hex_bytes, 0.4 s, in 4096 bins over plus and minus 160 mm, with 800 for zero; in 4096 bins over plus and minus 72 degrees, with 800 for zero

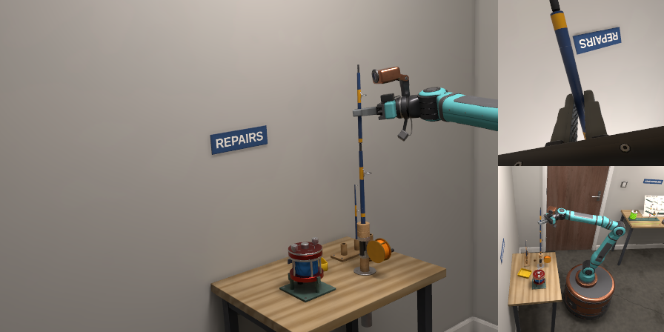R 320 201 1650, -90 8 42, -42 0 -91, 10. Base. Camera 722, -2 20 98, 100 8 0

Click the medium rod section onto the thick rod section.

84F800804800800800FF9800800800
